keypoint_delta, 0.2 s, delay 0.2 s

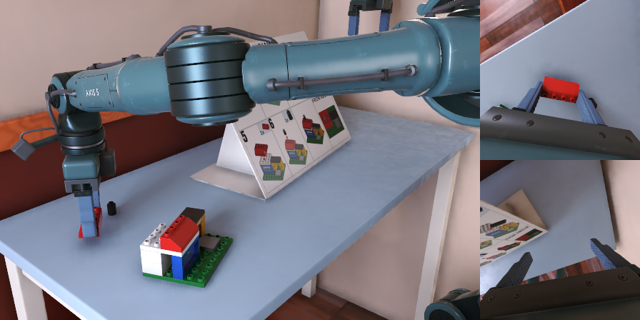R 320 168 1215, 0 100 -1, 77 1 64, 110. L -242 377 684, -1 100 0, -18 0 98, 62. Base. Camera 414, 0 37 93, 100 0 0

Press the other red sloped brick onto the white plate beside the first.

R500500500 L571457454524501491480500508 B500500500
